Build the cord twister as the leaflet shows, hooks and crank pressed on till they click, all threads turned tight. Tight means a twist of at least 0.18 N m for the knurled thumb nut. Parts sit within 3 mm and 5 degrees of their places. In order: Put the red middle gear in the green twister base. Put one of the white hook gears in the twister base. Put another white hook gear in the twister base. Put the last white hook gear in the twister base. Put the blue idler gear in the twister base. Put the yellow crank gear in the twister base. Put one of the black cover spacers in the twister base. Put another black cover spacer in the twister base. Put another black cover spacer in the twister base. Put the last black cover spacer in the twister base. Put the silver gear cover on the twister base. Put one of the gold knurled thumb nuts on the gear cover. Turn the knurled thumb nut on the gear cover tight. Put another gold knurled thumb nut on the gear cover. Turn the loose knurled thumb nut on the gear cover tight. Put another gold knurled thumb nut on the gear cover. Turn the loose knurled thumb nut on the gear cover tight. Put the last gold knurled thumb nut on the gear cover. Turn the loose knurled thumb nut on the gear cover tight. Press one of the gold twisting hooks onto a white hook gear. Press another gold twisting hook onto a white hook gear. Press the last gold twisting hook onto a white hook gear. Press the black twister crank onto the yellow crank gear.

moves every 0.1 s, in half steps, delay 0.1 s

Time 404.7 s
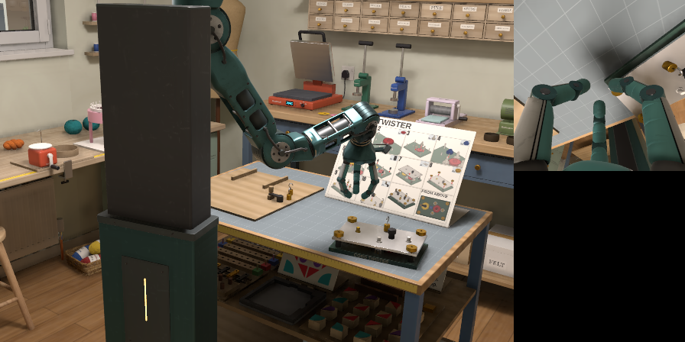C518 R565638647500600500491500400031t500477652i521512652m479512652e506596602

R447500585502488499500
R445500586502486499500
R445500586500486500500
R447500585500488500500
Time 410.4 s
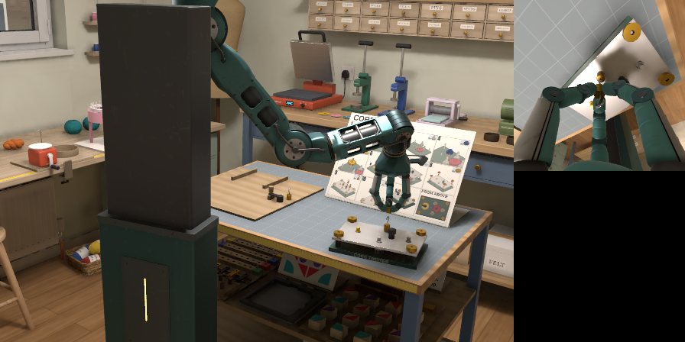C518 R588638611500600500478500402010t500487651i511507652m488507652e521588586

R540528438
R524534457498504499500
R511532482
R503522497
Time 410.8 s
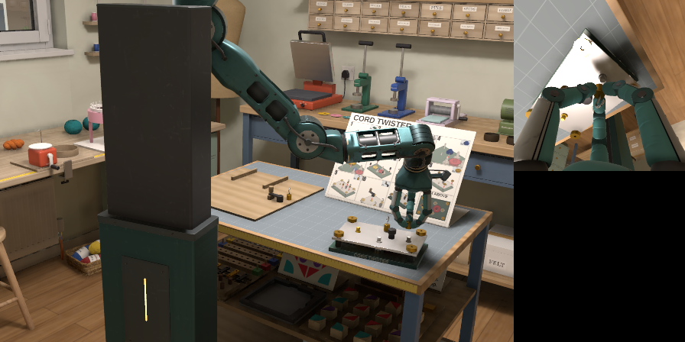C518 R596645599500600500474500403010t500487651i511507652m488507652e526584582

hold
hold
hold
R500502500
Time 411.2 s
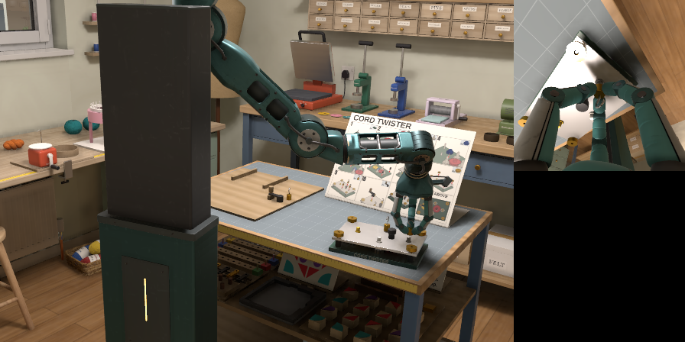C518 R596647599500600500474500403010t500487651i511507652m488507652e526584582

R498504501
R498506501
R498508501
R498510501
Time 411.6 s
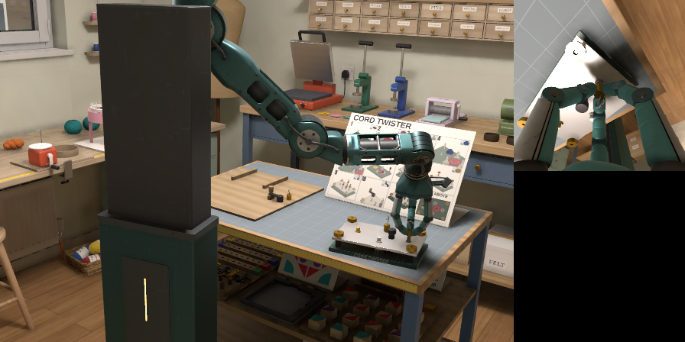C518 R596648599500600500474500403010t500487651i511507652m488507652e526584582

R500510500
R500512500
R500512500
R500508500
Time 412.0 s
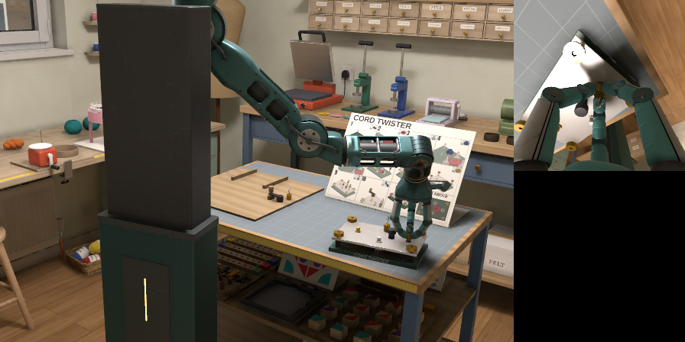C518 R596650599500600500474500403010t500487651i511507652m488507652e526583582

hold
Ri483490490m518488488
hold
hold
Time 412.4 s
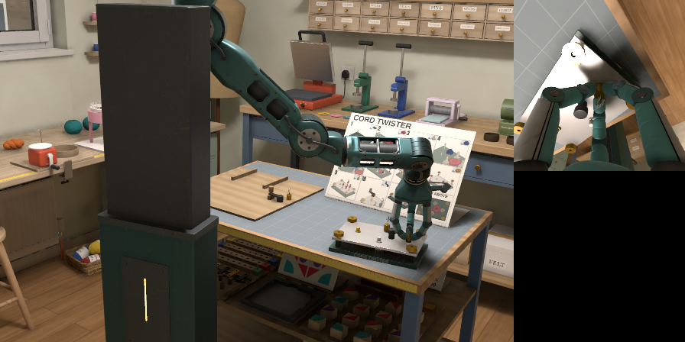C518 R596651599500600500474500403010t500487651i511507652m488507652e526583582

Rt500517491i478487485m523486483
R500504500t500529481i465480469m536478467
R500510500t500537471i457475453m543474451
R498516501t500537470i457475452m543474450
R498526501
